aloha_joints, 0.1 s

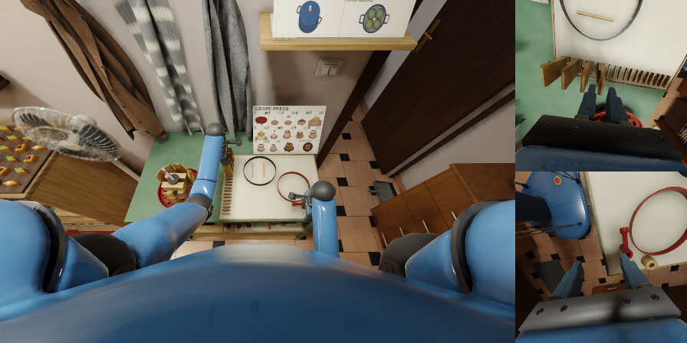R joints 1 -17 126 0 -108 91, 321 -218 176, 0 0 -100, 100 -3 0, 67. L joints -5 25 76 0 -101 95, 583 172 179, 0 0 -100, -100 0 0, 22. Torso joints 787. Base. Head 0 61. Camera 96 0 936, 49 0 -87, 0 -100 0
[-0.087, 0.434, 1.329, 0.001, -1.760, 1.658, 0.23, 0.015, -0.302, 2.193, 0.004, -1.891, 1.582, 0.71, 0.787, 0.000, 0.000, 0.000, 0.001, 1.060]

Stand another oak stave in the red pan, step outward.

[-0.086, 0.433, 1.321, 0.002, -1.748, 1.657, 0.23, 0.016, -0.301, 2.193, 0.004, -1.891, 1.581, 0.71, 0.787, 0.000, 0.000, 0.000, 0.000, 1.060]
